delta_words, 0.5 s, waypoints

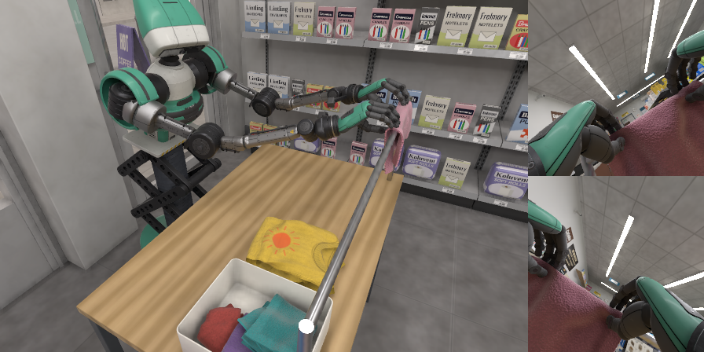R 335 350 778, 91 33 -25, 32 -94 -9, 14, tips 16 32 124, 21 60 125, 4 63 125, -13 60 123, -27 59 109. L 409 349 918, 69 41 -60, -31 91 27, 9, tips 16 -36 123, 21 -59 125, 4 -61 125, -13 -59 122, -28 -59 109. Base. Camera 666, -1 55 84, 100 2 0

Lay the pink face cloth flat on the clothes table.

R left 3 up 1 away 1 tipleft 1 close 13t500511497i500495499m500495499r500496499l500499500 L left 2 up 1 away 1 tipaway 0 close 8t500492498i500502499m500502499r500502499l500501500 B500500500
